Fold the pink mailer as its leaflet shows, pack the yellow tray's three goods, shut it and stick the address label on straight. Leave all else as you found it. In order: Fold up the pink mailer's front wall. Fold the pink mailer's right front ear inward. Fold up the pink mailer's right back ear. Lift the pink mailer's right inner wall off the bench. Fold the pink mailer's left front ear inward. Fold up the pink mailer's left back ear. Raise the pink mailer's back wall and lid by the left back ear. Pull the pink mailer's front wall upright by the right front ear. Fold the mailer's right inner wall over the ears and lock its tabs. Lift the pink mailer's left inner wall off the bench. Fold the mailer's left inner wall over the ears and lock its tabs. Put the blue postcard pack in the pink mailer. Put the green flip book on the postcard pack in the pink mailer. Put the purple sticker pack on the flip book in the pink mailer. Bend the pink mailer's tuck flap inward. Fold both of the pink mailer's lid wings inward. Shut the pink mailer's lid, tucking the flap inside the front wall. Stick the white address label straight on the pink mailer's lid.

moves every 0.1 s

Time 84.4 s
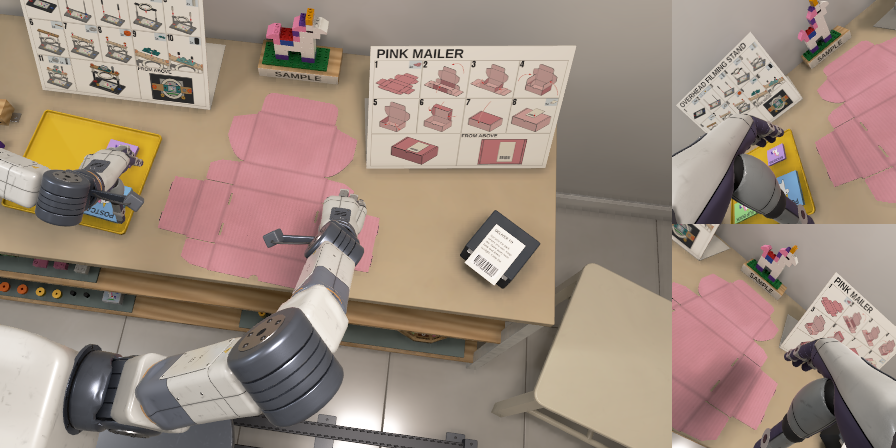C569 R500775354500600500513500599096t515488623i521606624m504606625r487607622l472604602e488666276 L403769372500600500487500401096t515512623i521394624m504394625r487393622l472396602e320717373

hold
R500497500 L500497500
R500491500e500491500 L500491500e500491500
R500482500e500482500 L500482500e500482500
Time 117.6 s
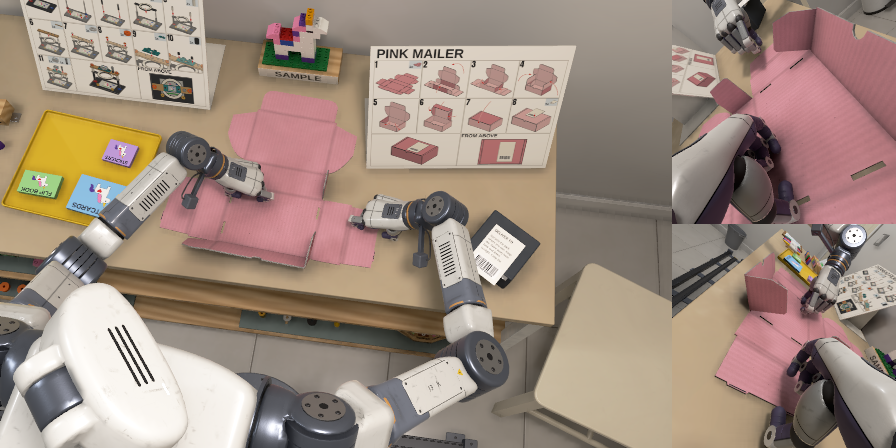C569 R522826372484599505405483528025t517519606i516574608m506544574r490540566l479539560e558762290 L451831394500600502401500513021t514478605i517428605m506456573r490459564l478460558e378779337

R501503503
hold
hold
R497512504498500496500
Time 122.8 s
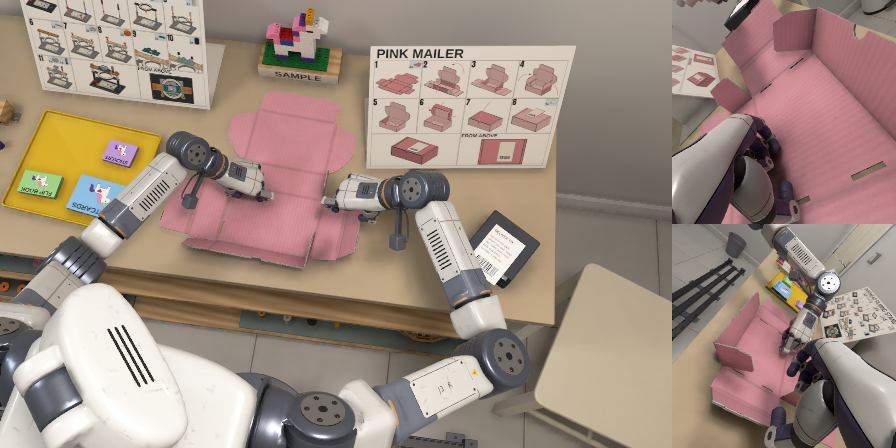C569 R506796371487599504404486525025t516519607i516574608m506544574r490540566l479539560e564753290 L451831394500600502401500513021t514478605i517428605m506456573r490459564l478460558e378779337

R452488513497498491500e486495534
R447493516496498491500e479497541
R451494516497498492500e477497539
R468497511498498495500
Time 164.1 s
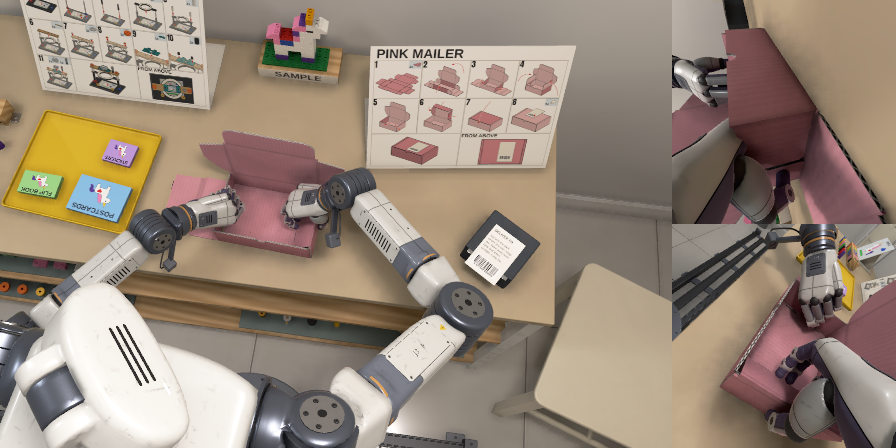C569 R486820374507600499402507520038t515520624i524573626m506573625r490541560l479540554e551754308 L441824393512559580401501515000t515464606i520450607m506454561r490457556l478458551e354789303

R502504502499500498500t501518497i499492498m500493498 L497513501502499501500
R502503502499500498500t501518496i500492498m500493498 L498511502502499501500
R502503502499500498500i500492499m500492498r500500499 L498509502503499501500
R501502502499500498500t501516496i499491498m500490497l500500499 L498506502
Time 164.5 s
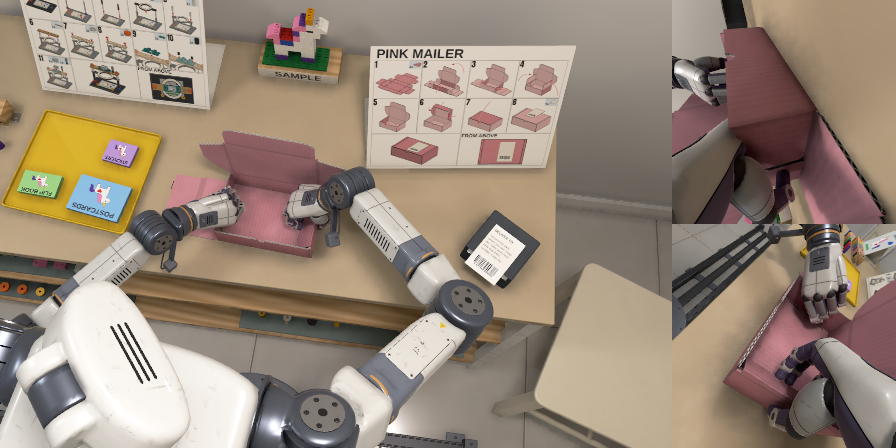C569 R487821374510599498402510520030t515526623i524570625m506571625r490541561l478540555e551754309 L441824393511558581401500514000t515464606i520450607m506454561r490457556l478458551e355789301

R501501501499500498500t501517496i499491498m500490496 L498504503503499500500
R501501501499500498500t501518496i499491498m500489496 L499502503504498500500
R502501500500499498500 L499501503
R503501499500500497500t501517495i499489497m499488495r500501499l501501499
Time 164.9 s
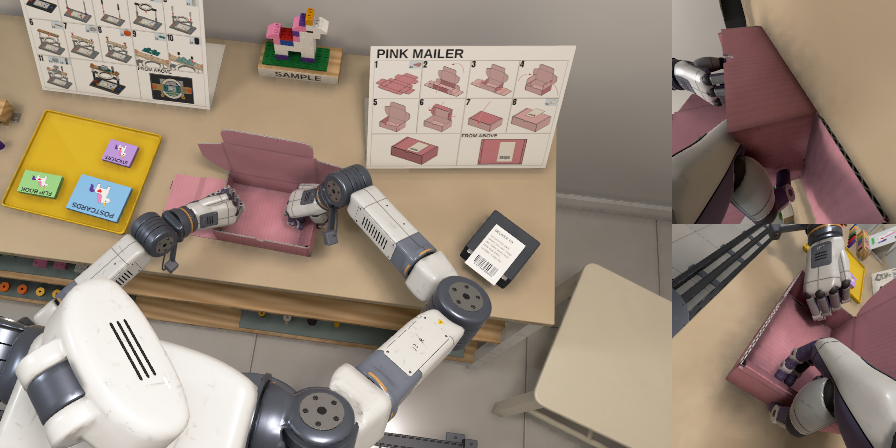C569 R488821375513599497403513519025t515529623i524569625m506570625r490541560l478540554e551753310 L440824393510556582401499512000t515464606i520450607m506454561r490457556l478458551e356790299

R503501499500500497500t501517495i499488497m499486495
R503501499499500498500
R504502500499500498500t502517495i498486497m500485494
R505502500499500497500t502518494i498486496m500485493r500500499
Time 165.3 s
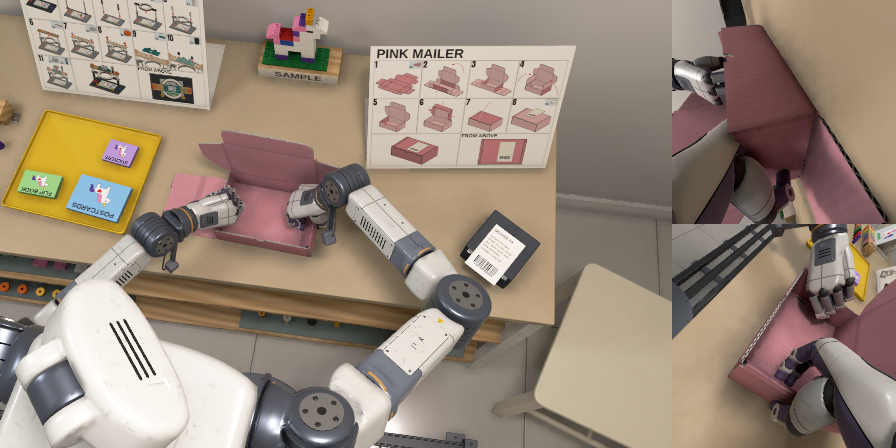C569 R488821374516599496403517519023t515531623i523568625m506570626r490542559l479541553e551753310 L441824393510555583401500512000t515464606i520450607m506454562r490457556l478458551e356790299

R504502499499500496500t502519493m500484493l500500499
R503502499499500496500
R502503500499500495500t502520492i499485495m500483492r499500499
R501504500499500494500
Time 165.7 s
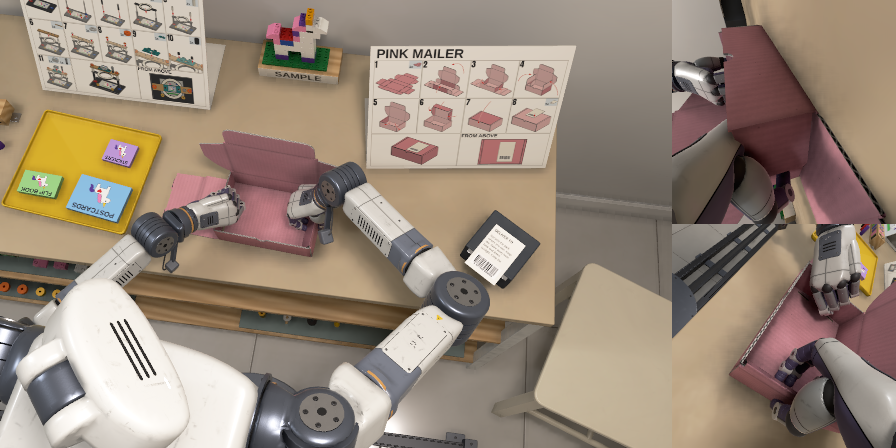C569 R489822374522598495404522519020t515533622i523567624m506569625r490542558l479541552e550752312 L441824393510555583401500512000t515464606i520450607m506455562r490457556l478458551e356790299

R501504500499500494500t502521492i498484495m500482491
R500504499498500494500
R501504499498500495500t502523492r500501499l500501499
R501505499t503524491
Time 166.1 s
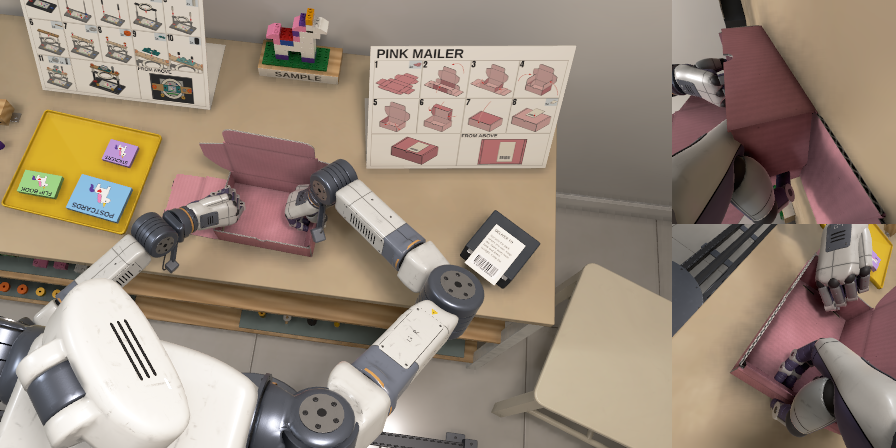C569 R489823374529596494406529519017t515533622i523565624m506567625r490542558l478541552e548751314 L441824393510555583401500512000t515464606i520450607m506455562r490457556l478458551e356790299

R501505499501499502500
R502503499502499510500t503524490i499485495m499484492r500500499
R503500498503500516500t503528488i498482494m499480491r500500499
R505499498503500518500
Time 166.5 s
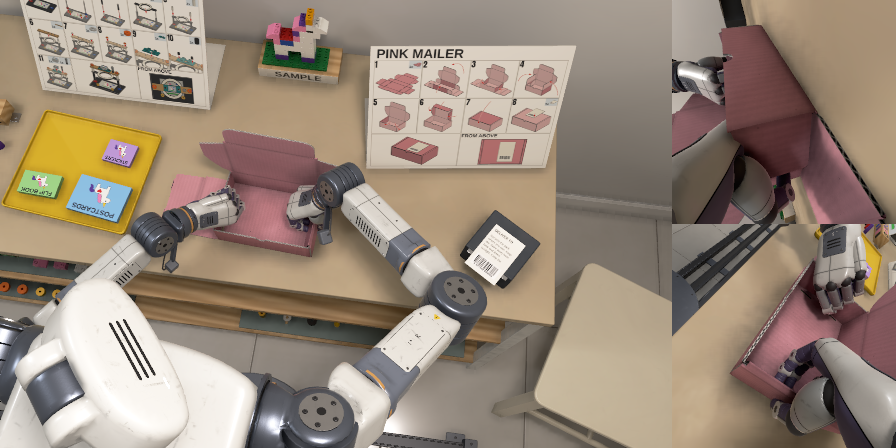C569 R489823374519598496404519518016t515532623i523563623m506564625r490544556l478542551e550753311 L441824393510555583401500512000t516464606i520450607m506455562r490457556l478458551e356790300

R506498499504501520500t504531486i498484495m499482491e513507478
R506498500504501521500t504534485i499488496m499487493r500499499
R507499500504502521500t504537483i499493498m499492496r500499499
R507500500504502521500t504538483m499495497r500499499l500500499
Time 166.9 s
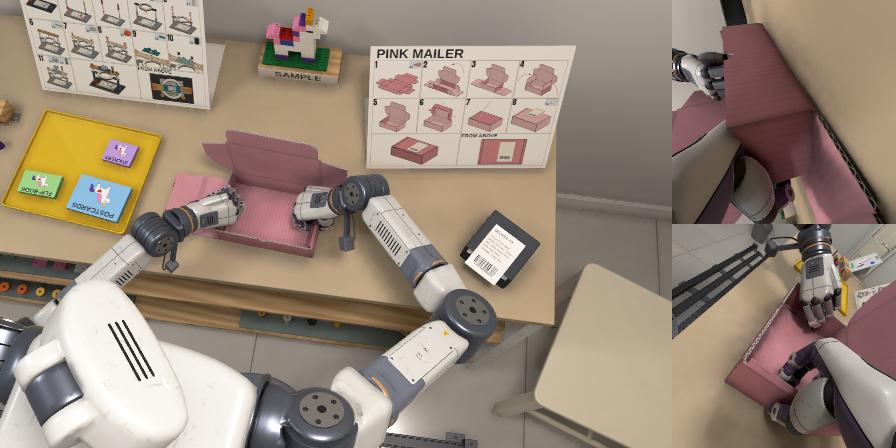C569 R488821374495600501402495517013t515527625i522555622m506555621r489546559l478542551e553756304 L441823393510555583401500512000t515464606i519449607m506455562r490457556l478458551e356790300

R507505500503502518500i499495498m499496498r500499499
R507514500501503512500r500498499
R506520501m500497499r500498499
R506524500t504542481i499492496m500494497 Lt505479486i504518485
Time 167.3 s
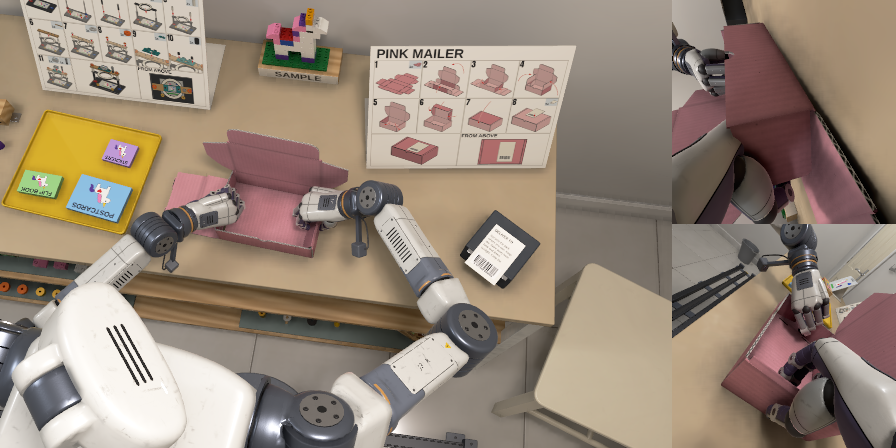C569 R488821374483598506403482516015t516525625i522555622m505555621r489547560l478542551e553759300 L441823393510555583401500512000t515464607i519449608m506455562r490457556l478458551e356790300

R506526500
hold
R507526500
hold
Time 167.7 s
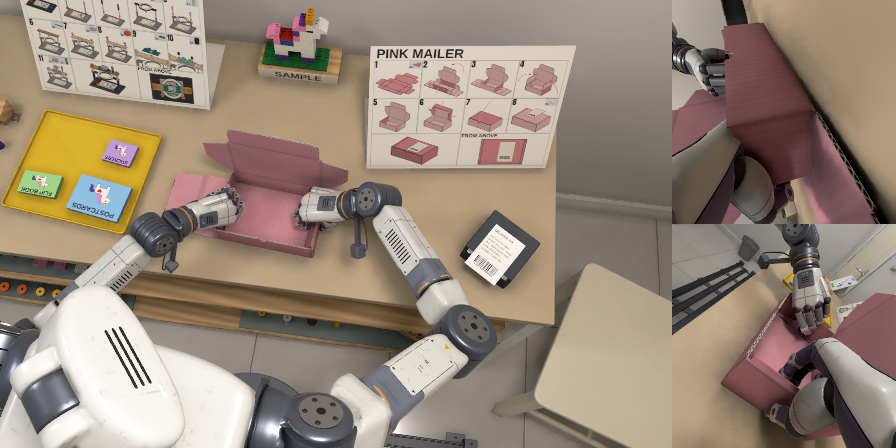C569 R488821374484598508403483516014t516525625i522554621m506553620r489547560l478542551e553759300 L441823393510555583401500512000t515463607i519449608m506455563r490457556l478458551e356790300

Rt504542482
hold
hold
R506512500494503499500
R504501500492503493500
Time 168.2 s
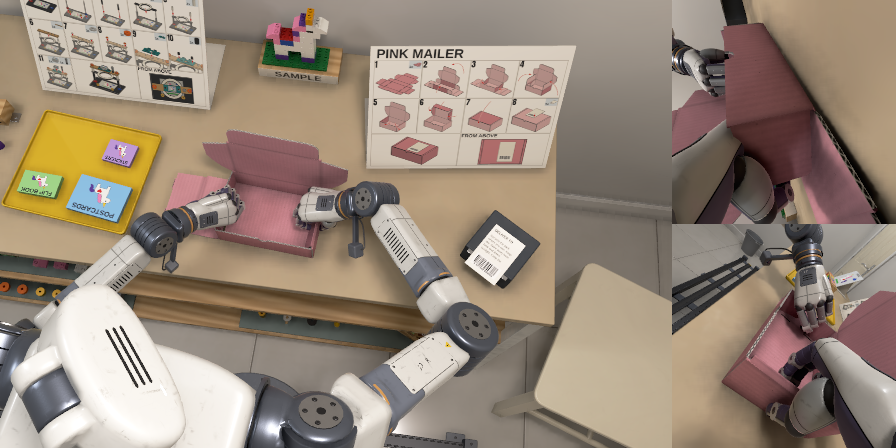C569 R489821374490599506402490516012t516527625i522554622m506554621r489547561l478542551e554758301 L441823393510555583401500512000t515464607i520449608m506455562r490457556l478458551e356790300

R502500501492503489500r500498499
R501501501493503488500t504538482i499492497
R499503500494503486500t504537483m500493497e494488518
R498504500495502484500t504534484i499491496m500492496
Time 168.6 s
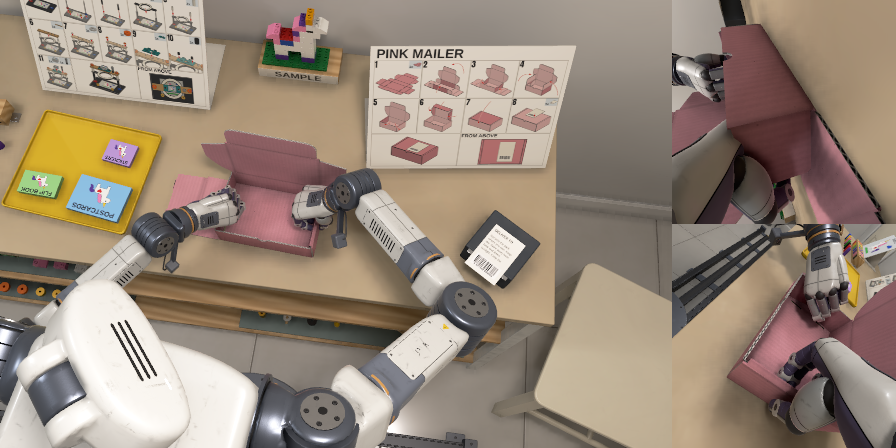C569 R489822374512599498402512518008t516533623i522555622m506555621r489546560l478542550e553753307 L441824393510555583401499512000t515464607i520449608m506455562r490457556l478458551e356790299

R497505501495501483500i499490496r500499499
R497506501496501484500t504535484i498486495m499487495
R498506500497501489500
R500506499499500496500t504533485r500499499
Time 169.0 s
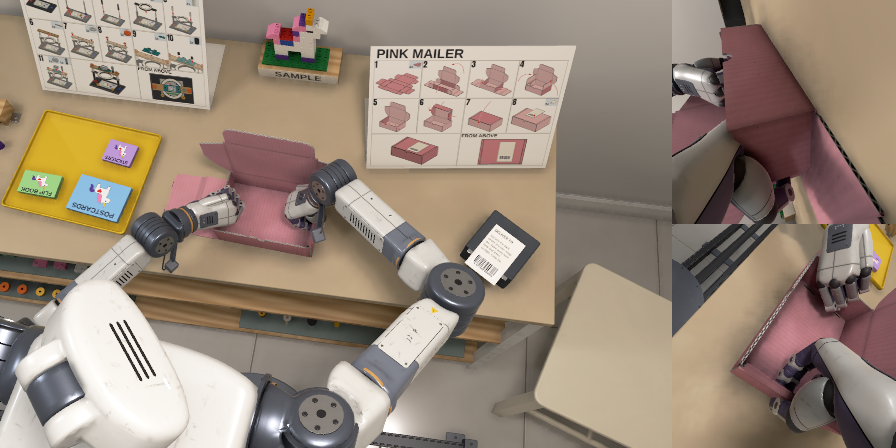C569 R489822374529595494406530519004t516534624i521552622m507554620r489546559l478542550e548750315 L440824393510555583401499512000t515463606i520450608m506454562r490457556l478458551e356790299

R502506499501500506500
R503504499502500513500
R504503498503500517500t505535483i499490495r500499499
R504502499503500518500
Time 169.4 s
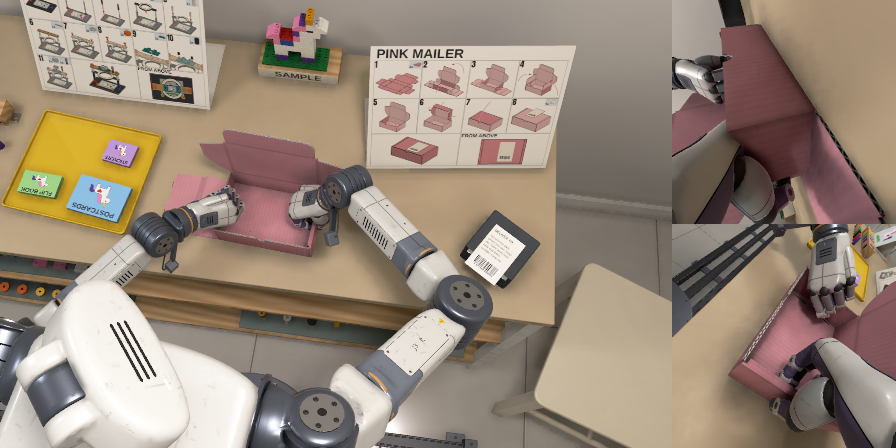C569 R489822374512599498403513519003t515533624i521552622m507552621r489545558l478542550e551752310 L440824393510555583401499512000t515463606i520450607m506454562r490457556l478458551e356790300

R505502499503501519500
R506502499503501520500
R507502499503502521500t506538481i499491496m499493495
R507504499503502520500i499492496m499493496
